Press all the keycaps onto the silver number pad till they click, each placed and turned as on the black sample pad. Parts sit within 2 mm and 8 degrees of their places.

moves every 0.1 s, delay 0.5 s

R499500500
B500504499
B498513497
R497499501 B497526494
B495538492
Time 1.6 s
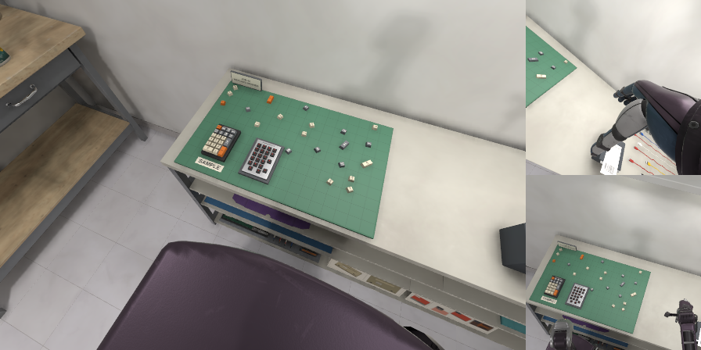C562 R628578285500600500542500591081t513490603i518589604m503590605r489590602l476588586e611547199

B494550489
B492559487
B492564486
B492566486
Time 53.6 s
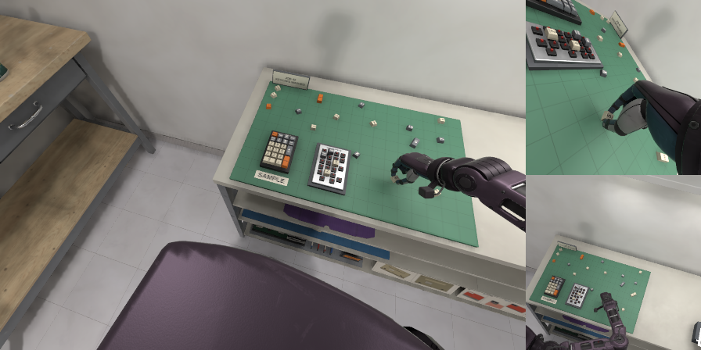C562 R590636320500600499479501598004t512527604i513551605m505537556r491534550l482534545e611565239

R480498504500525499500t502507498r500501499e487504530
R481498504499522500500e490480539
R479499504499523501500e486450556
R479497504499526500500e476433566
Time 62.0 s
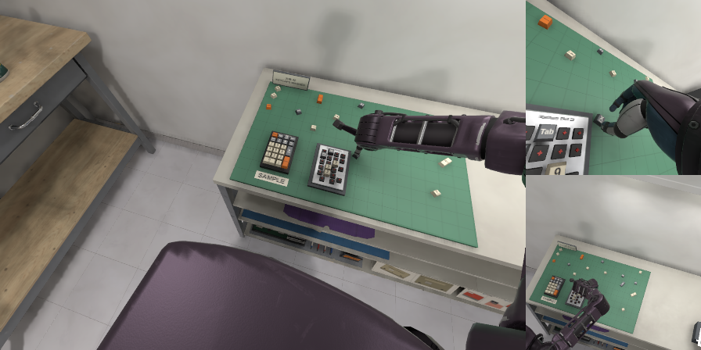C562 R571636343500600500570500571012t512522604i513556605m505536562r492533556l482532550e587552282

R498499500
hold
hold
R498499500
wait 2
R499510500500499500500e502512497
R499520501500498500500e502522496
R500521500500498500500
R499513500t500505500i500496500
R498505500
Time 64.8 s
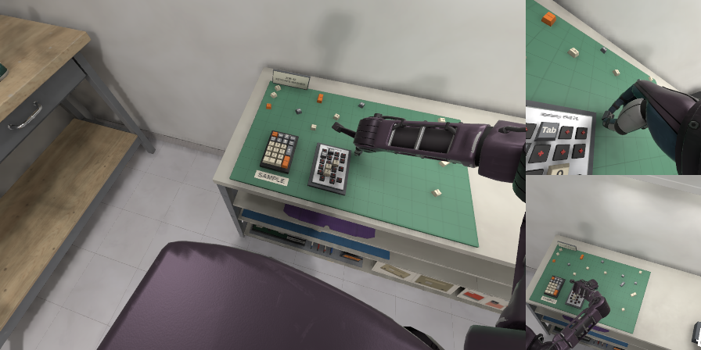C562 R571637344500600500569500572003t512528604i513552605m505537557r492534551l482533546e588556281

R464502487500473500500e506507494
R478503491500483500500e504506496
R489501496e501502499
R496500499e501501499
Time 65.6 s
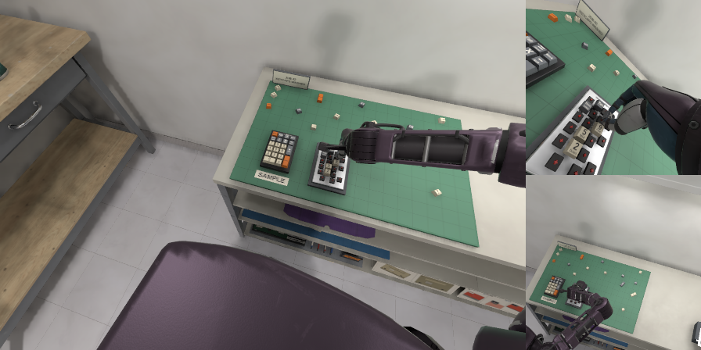C562 R553632337500600500528500596003t512528604i513552605m505537556r492534550l482534545e591552279

hold
R499501499
R498502499
R498503499500499500500
R498502499t501505499i500495499
R499502499t500502500i500498500
Rt500499500i500501500
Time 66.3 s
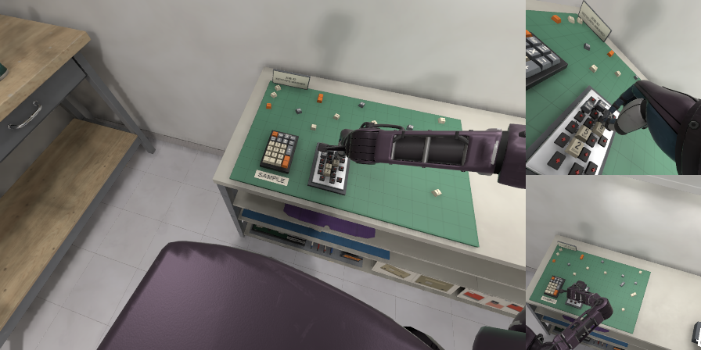C562 R552632337500600500526500596003t512528604i513552605m505537556r492534550l482534545e591552278

Rt500497500i500503500
Rt500496500i500504500
hold
Rt500496500i500501500m500500502r500500502l500500501
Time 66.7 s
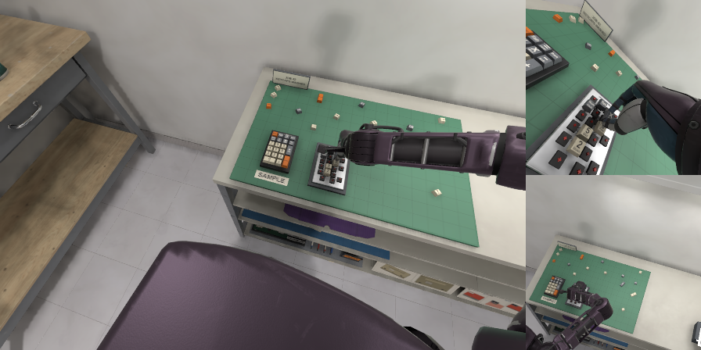C562 R552633337500600500526500597003t512528604i513552605m505537556r492534550l482534545e591553278

Rl500499502
hold
Rm500500502r500500502l500499502
hold
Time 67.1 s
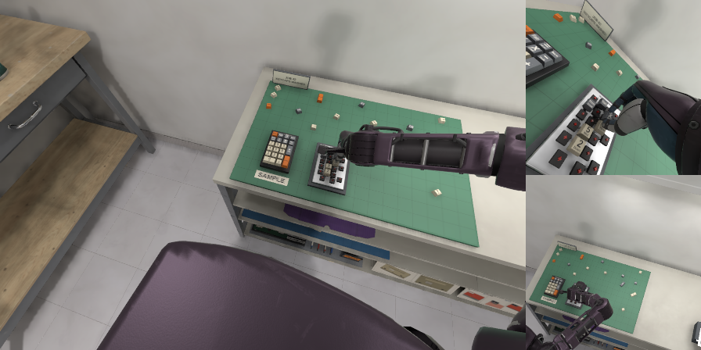C562 R552634337499600500526500597008t512526605i513555606m505537556r492534550l482534545e591553278

Rm500500502r500500502
R499498499499500500500m500500502l501500501
R499496498497500500500r500500502l501500501
R498494495494500501500m500500502l500500501
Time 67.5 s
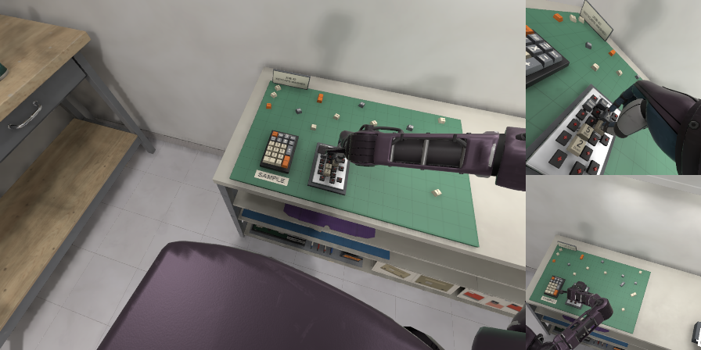C562 R552634337499600500526500597012t512522605i513556606m505536558r492534553l482533548e591553278

R498495490491500502500m500500502l500500501
R498497489491500502500
R499500493
R499503497i500501500
R499506500
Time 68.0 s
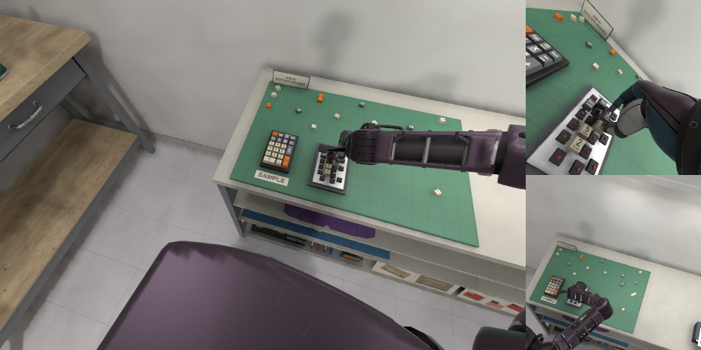C562 R552633336499600498526502597012t512522605i513556606m506536560r492534555l482533549e591552278

R499508500
R498508499
R498509499
hold
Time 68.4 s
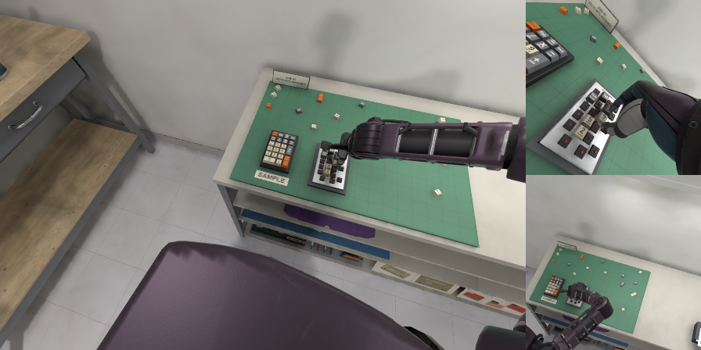C562 R552632333497599489526512596012t512522605i513556606m506536562r492534555l482533550e591549278

Ri499503501
Ri499504501
R499507498498500501500i499505501
hold
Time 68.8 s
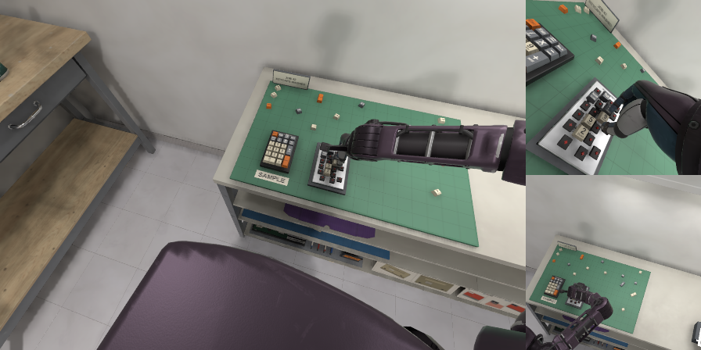C562 R552634334497599490526511596011t512522605i513555605m506536562r492534555l482533550e591551279

Ri499506502
R499506498499500500500i499507502
R498500497502500499500
R498494497505500498500i499508502
R499489498507500498500e504495496
R499485499507500498500i501500500
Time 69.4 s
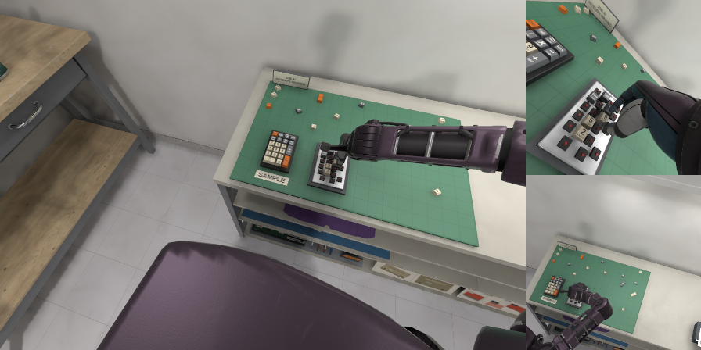C562 R552634334497599490526511596011t512522605i513554604m506536562r492534555l482533550e592551279

R498488499505500498500i501496499
hold
Ri500497499
hold
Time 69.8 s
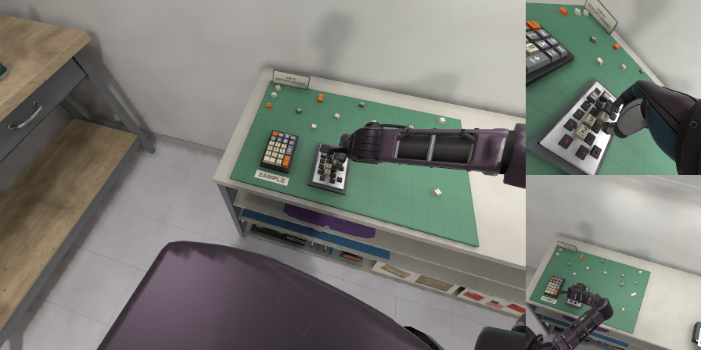C562 R552633333498600493526507596014t512522605i512559606m506536562r492534555l482533550e592551278

hold
hold
hold
R499500499
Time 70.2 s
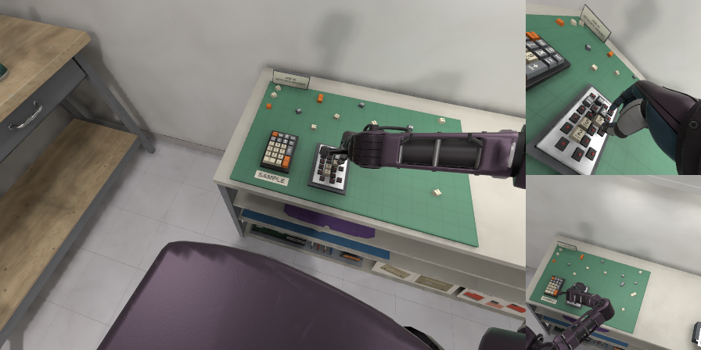C562 R552629333500600500526500597013t512522605i513558606m506536562r492534555l482533550e593550277

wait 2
B501497504
B503489515
B506476531
B509464547
R504501499 B511454559
B514448568
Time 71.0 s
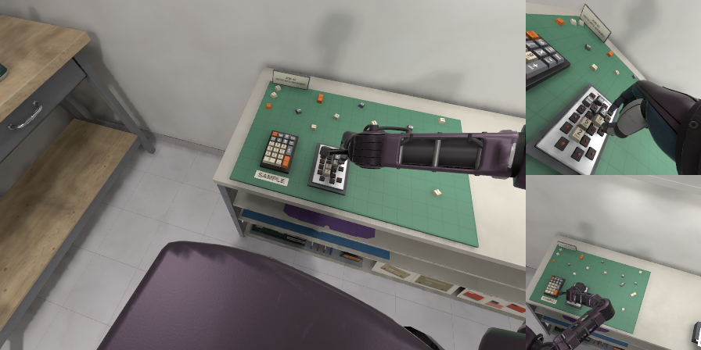C562 R552629333500600500526500597012t512522605i513557605m506536562r492534555l482533550e593550276

B515444573
B516444575
B515447570
B513453563
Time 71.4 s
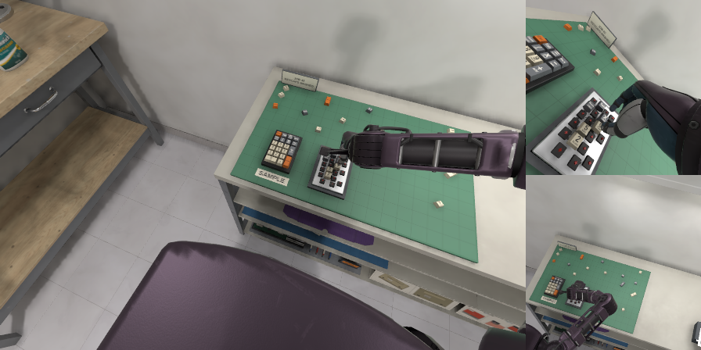C562 R553629333500600500526500597012t512522605i513557605m506536562r492534555l482533550e593550275

B510462550
B507473536
B504485519
hold
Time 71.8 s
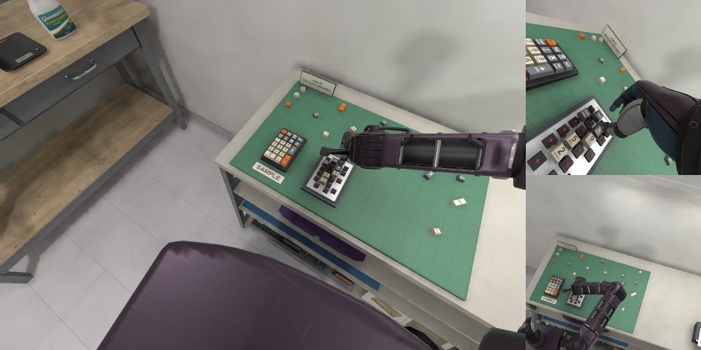C562 R552630333500600500526500597012t512522605i513557605m506536562r492534555l482533550e592550275

hold
hold
hold
hold
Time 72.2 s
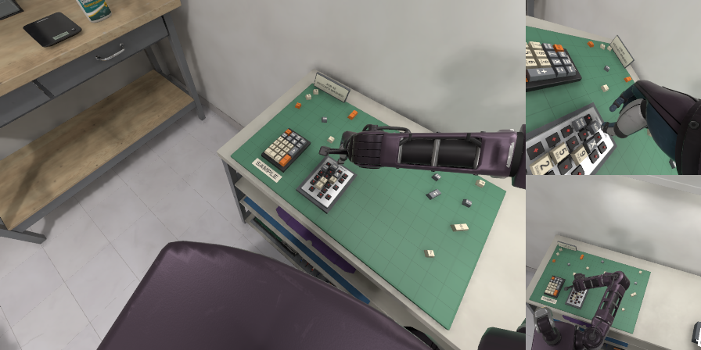C562 R552630333500600500526500597012t512522605i513557605m506536562r492534555l482533550e592550276

hold
hold
R499499498500499500500
R505500492500494500500
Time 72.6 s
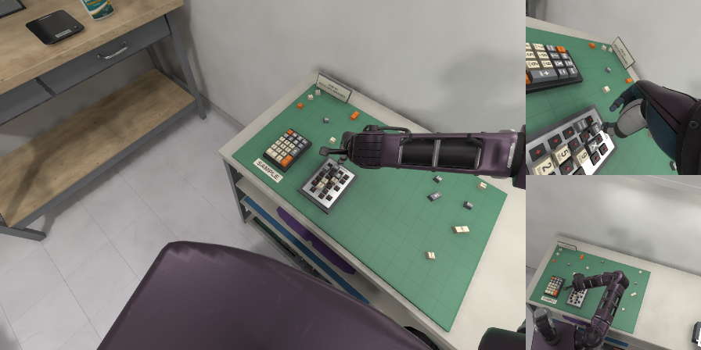C562 R552630333500600500526500597012t512522605i513557605m506536562r492534555l482533550e594550277

R513501483500487500500e520503476
R523503470500476500500e533504456
R531503458500468500500e538502441
R536504451500463500500e536498433
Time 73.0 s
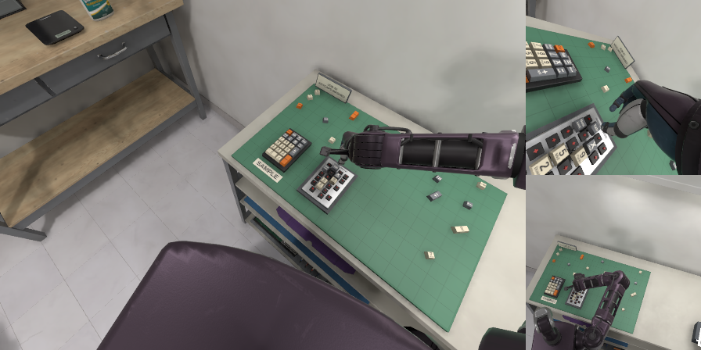C562 R552630333500600500526500597012t512522605i513557605m506536562r492534555l482533550e593550276

R534504453500463500500e527492441
R526502465500471500500
R517501478501481500500e507486478
R510501486500488500500e502488491
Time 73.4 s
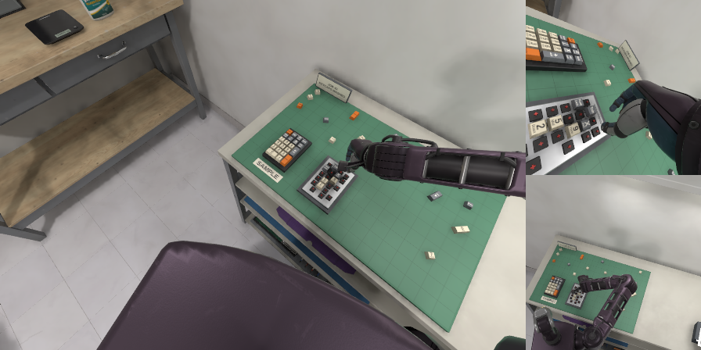C562 R559631325500600499504501600012t512522605i513557605m506536562r492534555l482533550e600550268

R509502486499489500500e501488494
R510501486499490500500e500485497
R511500486499490500500e501490493
R510501487500490500500e502497490
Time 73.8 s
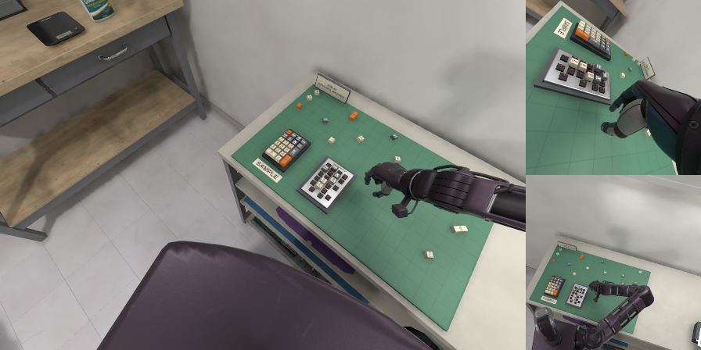C562 R571632310501600500462500593012t512522605i513557605m506536562r492534555l482533550e611548247

R511501486500488500500e504503483
R511501484500487500500e505510478
R511501482500485500500e507521468
R511501482500485500500e505523468
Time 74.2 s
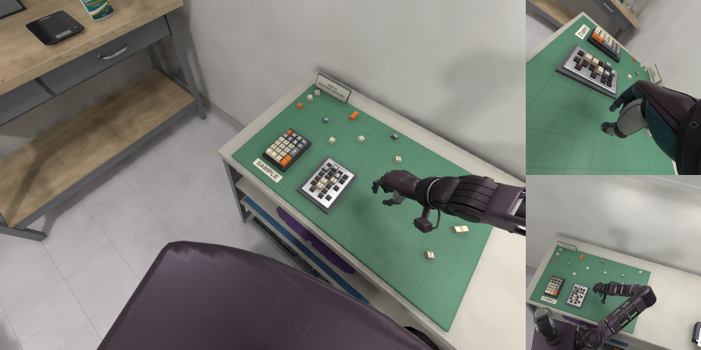C562 R575632304500600500449500586012t512522605i513557605m506536562r492534555l482533550e612543243

R513501481500485500500
R517502476500481500500
R526503466500473499500
R533504457500465500500
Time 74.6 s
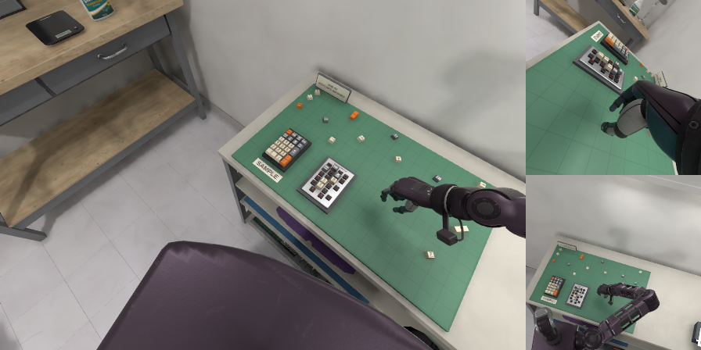C562 R580633298500600500436500577012t512522605i513557605m506536562r492534555l482533550e613544237

R537503452500462500500
R532503457500465500500
R524503467499473500500
R515502480499483500500
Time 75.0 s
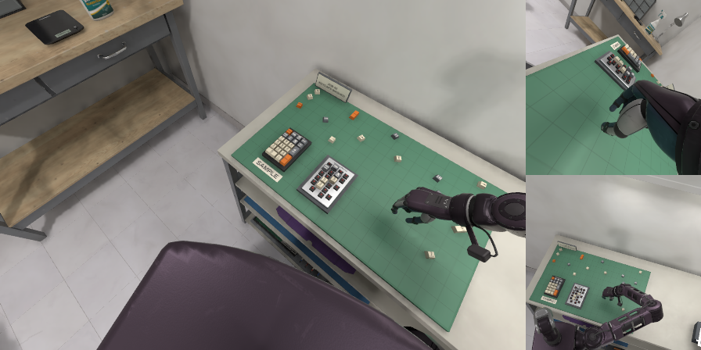C562 R586633290500600500420500561012t512522605i513557605m506536562r492534555l482533550e615551226

R507501491499492499500
hold
hold
hold
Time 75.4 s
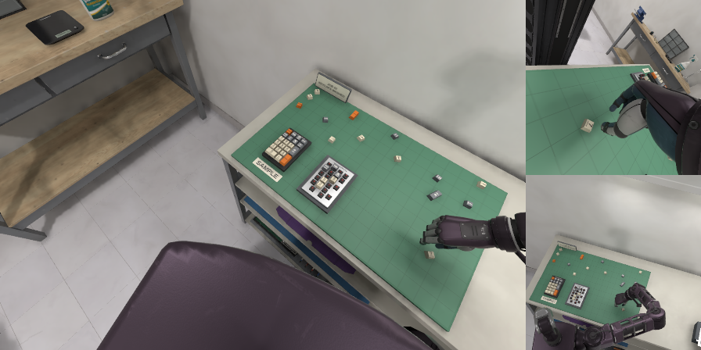C562 R599634274500600501402499519012t512522605i513557605m506536562r492534555l482533550e614554218

hold
hold
hold
hold
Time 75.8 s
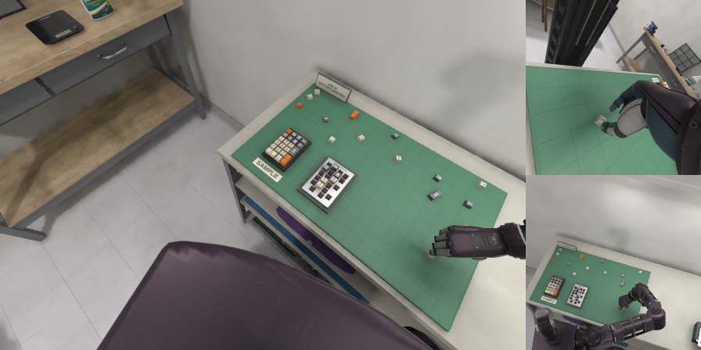C562 R602635270500600501400500508012t512522605i513557605m506536562r492534555l482533550e614554217

hold
R499500501
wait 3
R498509501500499500500
R498518501500498500500
R498519501500498500500
R499513500t501505500i500496500
R499506500
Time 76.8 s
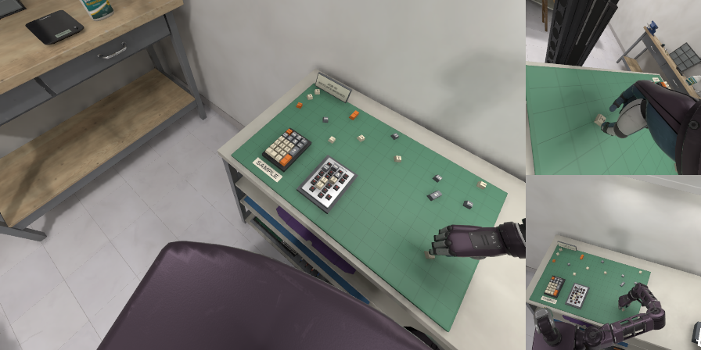C562 R602635270500600500400500508012t512522605i513557605m506536562r492534555l482533550e614554218

Rt500505500i500496500
R499500500t500505500i500495500
R499500500t500505500
Rt500502499i500499499
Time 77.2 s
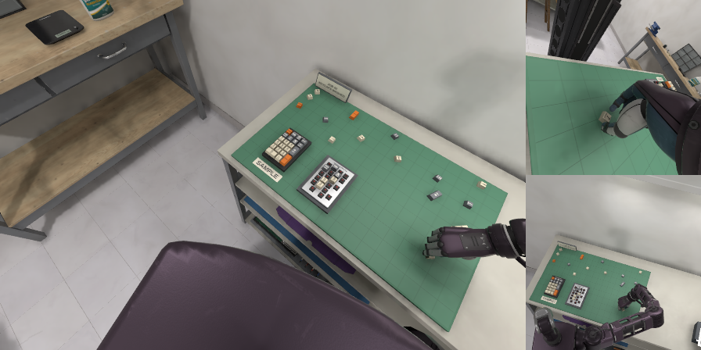C562 R602641270500600500400500506012t512522605i513557605m506536562r492534555l482533550e614556221

Rt501506498i501495498m500500499r500500499l500500499
Ri501494498m500500497r500500497l500500498
Rl501500498
Rt500506498m500500497l501500498
R499495500m500500497r500500498l501500498
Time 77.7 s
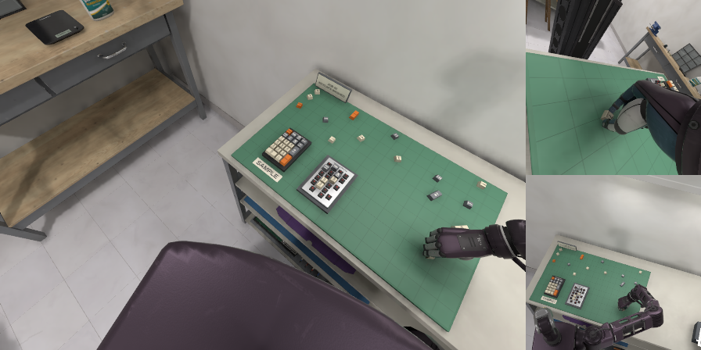C562 R602642270500600500400500506005t513527605i513552605m506536562r492534555l482533550e614557222

R499486500r500500498
R495482504500501500500
R488486510500503500500
R476493521500507500500m500501499r499501499l500501499
R464495532500511500500e500498516
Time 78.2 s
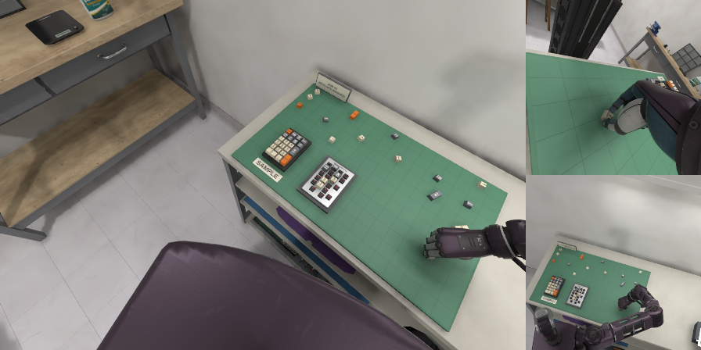C562 R602642270500600500400500506004t513528604i513552605m506536559r492534552l483533547e614557222

R456494540500514500500e500497524
R452493542500515500500e499497530
R452493542500515500500e498498532
R452493542501515500500e496497536
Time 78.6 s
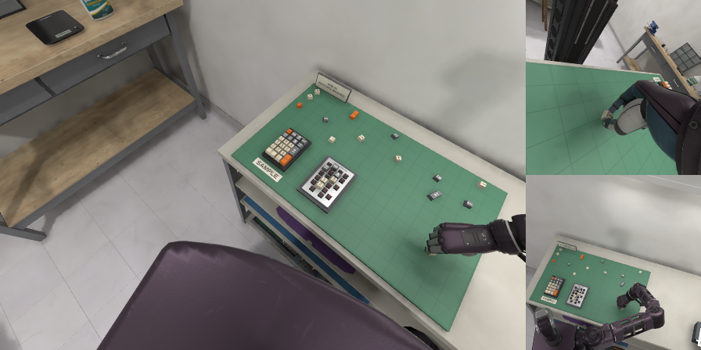C562 R599636273500600500400500509003t512528604i513552605m506536557r492534551l483533546e614555220

R453493542501515500500e494494539
R452493542501515500500e491492543
R452494542500514501500e487492547
R452497542501514501500e483495548
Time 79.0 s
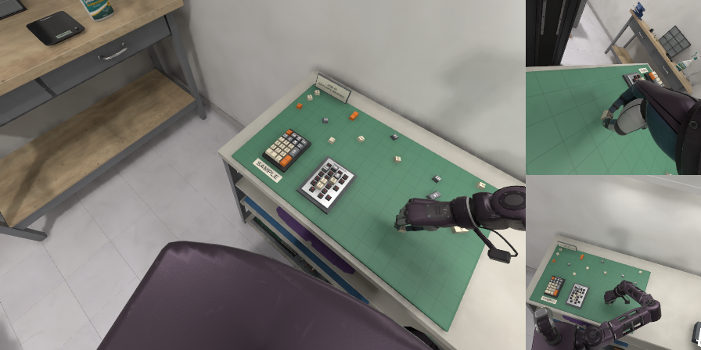C562 R583635287500600500403500526004t512528604i513552605m506537556r491535550l482534545e614555228

R452499542501515500500e479499548
R453499542501515500500e475502547
R458500537501513500500e476502540
R466501529501510500500e479504531
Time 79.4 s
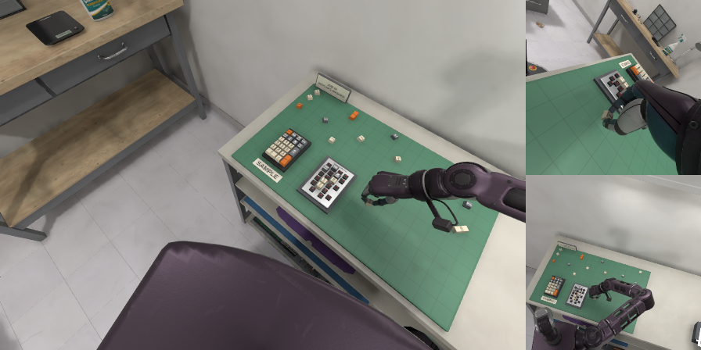C562 R565633303501600500410501544004t512528604i513552605m506537556r491535550l482534545e612553244

R479502518501507500500e486505519
R491502508
hold
R499499500
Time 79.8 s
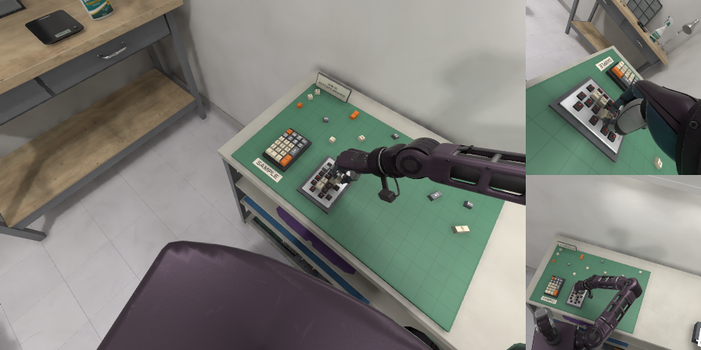C562 R548632319500600500420500561004t512528604i513552605m506537556r491535550l482534545e604552262

hold
hold
hold
hold
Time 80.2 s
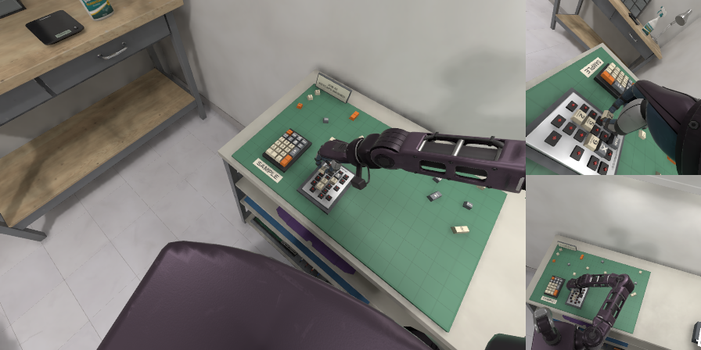C562 R540633325500600500426500567004t512528604i513552605m506537556r491535550l482534545e598553271

hold
hold
R500500499t502505499i501494498r500500499
hold
hold
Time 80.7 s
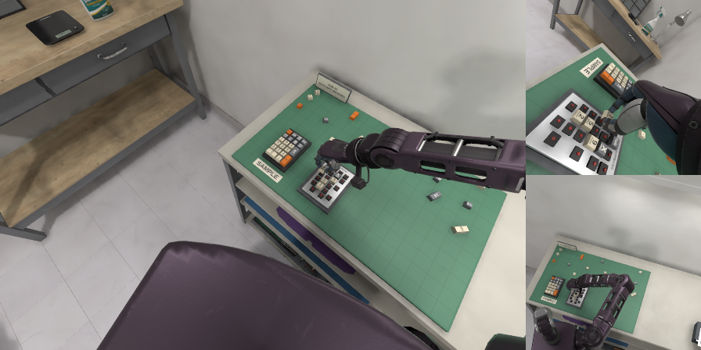C562 R540633325500600500425499567004t512528604i513552605m506537556r491535550l482534545e598553271

hold
R500503498
R501507497t500507498l500501500
R501508498
R499506499t500505499i501496499
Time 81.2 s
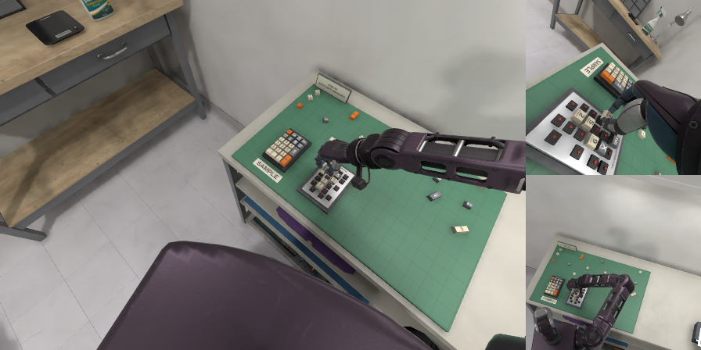C562 R541633325500600500425499567004t513527605i513551605m506537556r491535550l482534545e598553271

R498504500t500501500i500499500l500499500
Rt501499500i500501500
Rt501497500i500503500
R499500499t500496500i500503500
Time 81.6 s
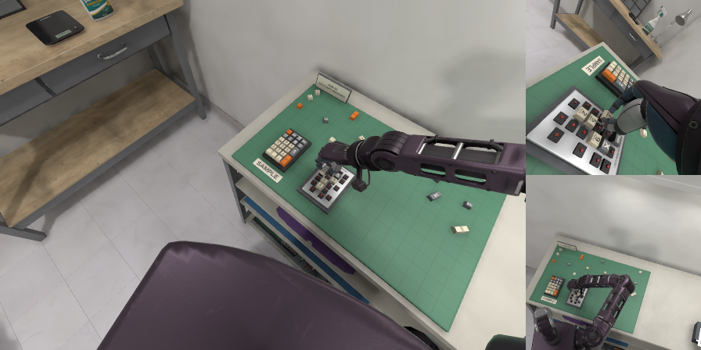C562 R541634325500600500425500567004t514527605i513551605m506537556r491535550l482534545e598554270

hold
Rt500497500i500501500
Rt500497500i500499500
hold
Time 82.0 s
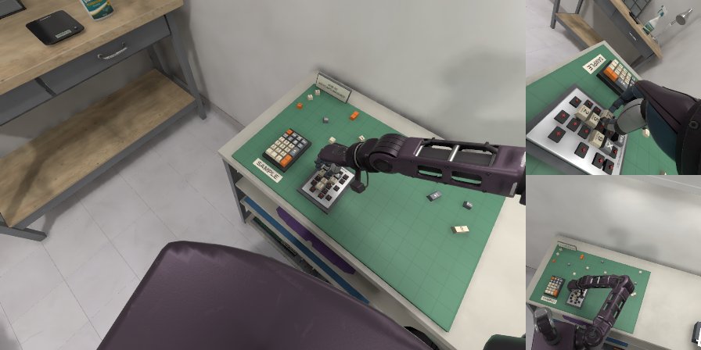C562 R541636325500600500425499567006t514527605i513553605m506537556r491535549l482533545e598555271

Ri499500500m500500502r500500502l501500501
Rt499500500r500499503l500500502
Ri500501500
Ri500501500m500500502r500499502l500500503
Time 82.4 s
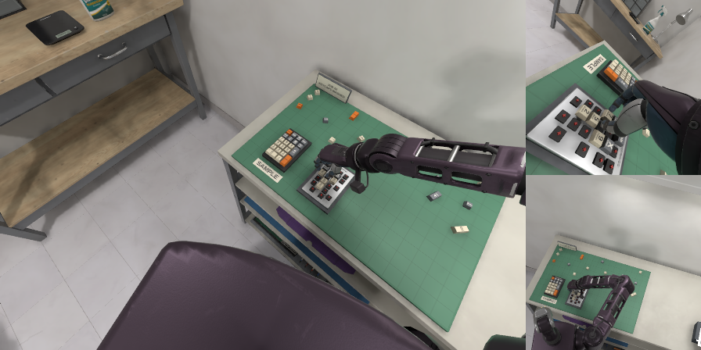C562 R541636325500600500426500567010t514523605i513555605m506537556r491535549l482533545e598555271

R500495499498500498500r500500502l501499502
R501489498497500497500l501499502
R504488496495500494500m499500502r500500502l500500501
R507492493494500493500r500500502l500500501
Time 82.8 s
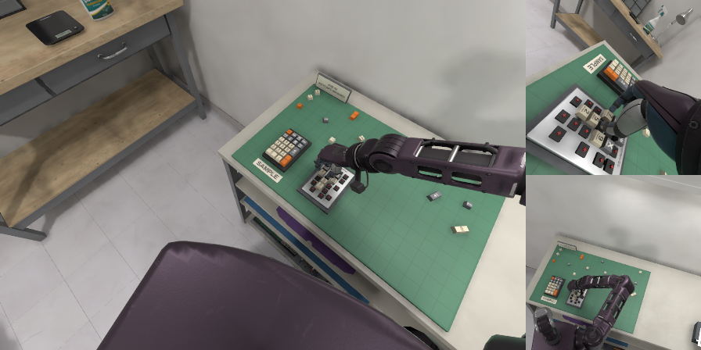C562 R541636325500600500425500567012t513522605i513555605m506537557r491534551l482533546e598555271

R506498494494500494500
R503501497m500500502
R500505499
R499507499
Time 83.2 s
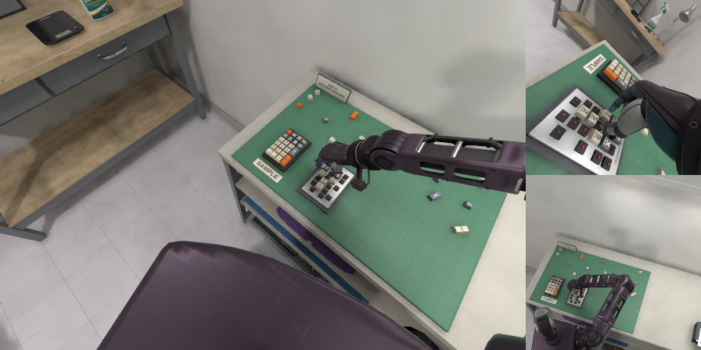C562 R542634324502600498425503567012t513522605i513556605m506537559r492534554l482532549e598554271

R498508499m500500501
R499509499500500499500i500501500
hold
Ri500504501
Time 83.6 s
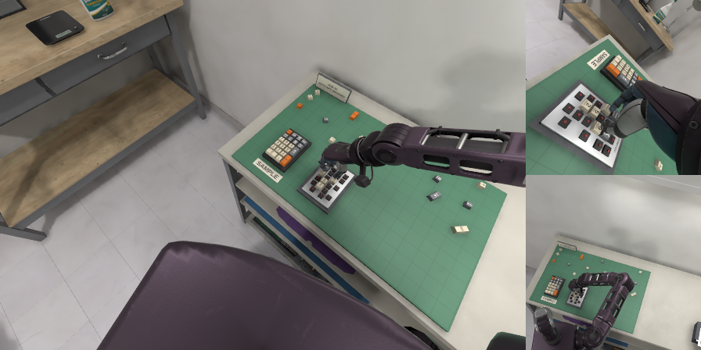C562 R544633322509599492426512566012t513522605i513556605m505537561r492534555l482532550e597550272

Ri499505502
Ri499506502
hold
R501504498i499507502
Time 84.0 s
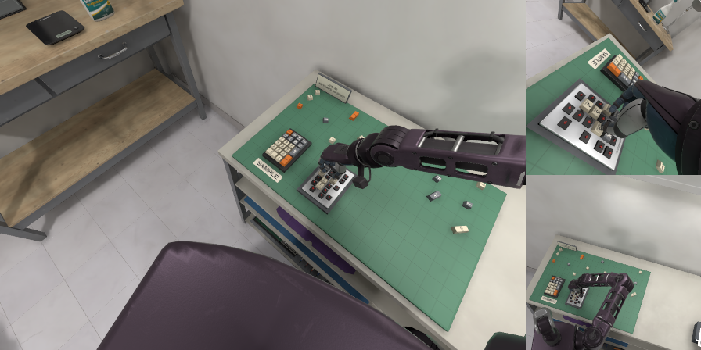C562 R544634323508599493426511566010t513522605i513553604m505537562r492534555l482532550e597551273

R501497499i499507502
R504492500499502500500i499508502
R512493504501506501500
R525496507503513503500i500499500e512498484
R543499511505521504500i500496499e516501477
R555499515505526504500e518504472
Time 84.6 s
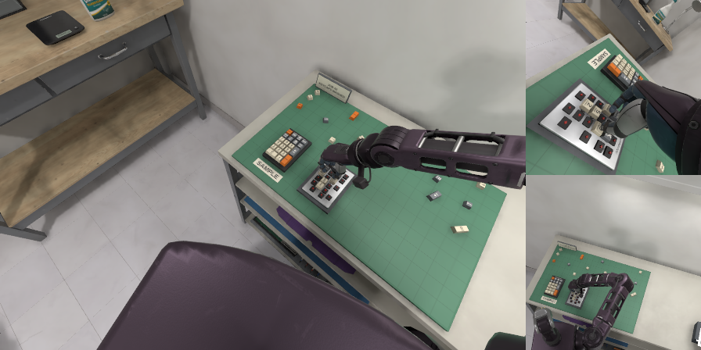C562 R544634323508599493426511566011t513522605i513555605m505537562r492534555l482532550e598551272

R561499517505529503500e516508473
R561500518505530502500
R560503518503530500500i500499500
R560505518501529499500
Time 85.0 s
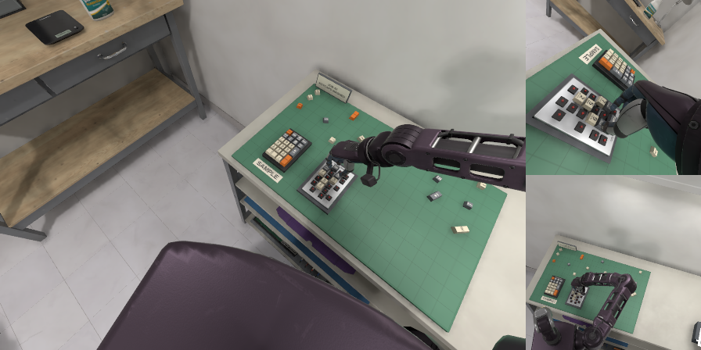C562 R551632324505600494434508574014t513522605i512560606m505537562r492534555l482532550e600550269

R560506518500529499500
R556506516501527499500
R544504513501522499500
R529502509501515499500
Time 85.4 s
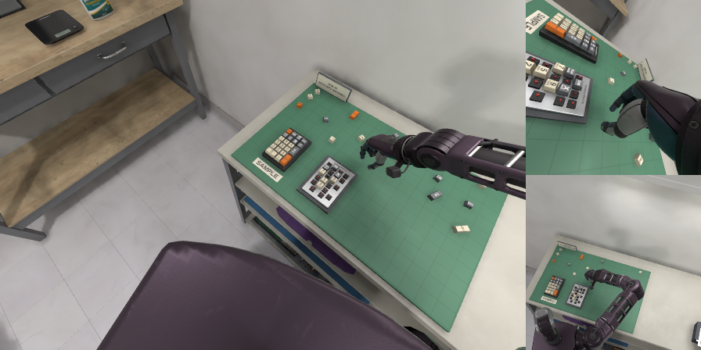C562 R573632331500600499466500594012t513522605i512557606m505537562r492534555l482532550e606552259

R513500505e497499506
Re498497504
hold
R498501499500500500500
